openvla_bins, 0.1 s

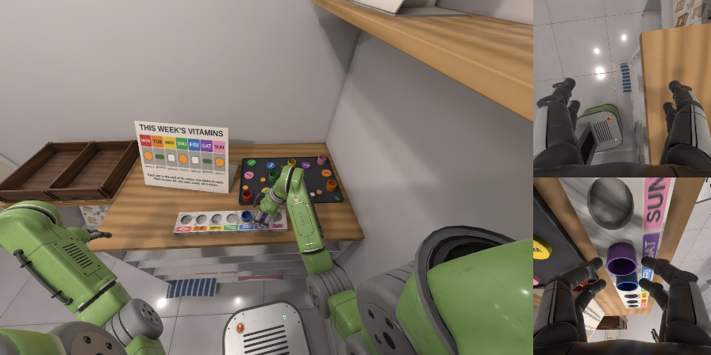R -34 146 717, -44 55 71, -10 76 -65, 54, tips 18 -35 147, 18 35 147, -18 34 146, -18 -33 146. L -560 247 550, -28 60 75, 10 -75 65, 126, tips 18 74 147, 18 -74 147, -18 -74 147, -18 74 147. Base. Camera 692, 0 -65 -76

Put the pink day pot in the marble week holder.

128 122 121 128 128 128 110 128 128 128 128 128 128 128 128 128 128 128 128 128 128 128 128 128 128 255 128 128 128 128 128 128 128 128 128 128 128 128 128 128 128
